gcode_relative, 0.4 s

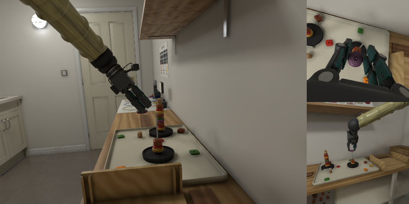R 783 -44 208, 60 -13 -79, -21 -98 0, 40. Camera 656 -751 343, 22 96 -17, 97 -24 -5

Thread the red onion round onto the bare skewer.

G91 G1 X6.0 Y-17.5 Z12.6 A0.0 B0.0 C3.6 S38.1
